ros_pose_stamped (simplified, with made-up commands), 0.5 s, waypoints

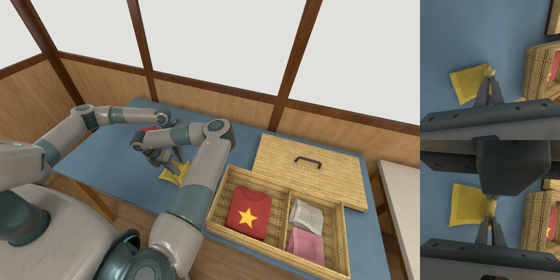R 502 -12 859, 18 -41 -89, -4 -91 41, 10. L 575 -11 859, -19 -41 -89, 4 -91 41, 8. Base. Camera 63 -366 1658, 64 26 -72, 38 -93 1
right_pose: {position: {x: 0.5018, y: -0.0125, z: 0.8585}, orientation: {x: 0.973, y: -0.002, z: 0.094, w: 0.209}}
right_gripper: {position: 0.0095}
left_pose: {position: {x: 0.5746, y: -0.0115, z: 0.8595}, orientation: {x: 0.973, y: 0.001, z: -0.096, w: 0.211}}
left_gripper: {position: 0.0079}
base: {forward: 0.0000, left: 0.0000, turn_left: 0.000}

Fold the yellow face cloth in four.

right_pose: {position: {x: 0.5011, y: 0.0198, z: 0.8426}, orientation: {x: 0.955, y: -0.001, z: 0.095, w: 0.280}}
right_gripper: {position: 0.0047}
left_pose: {position: {x: 0.5744, y: 0.0200, z: 0.8432}, orientation: {x: 0.955, y: 0.002, z: -0.093, w: 0.282}}
left_gripper: {position: 0.0056}
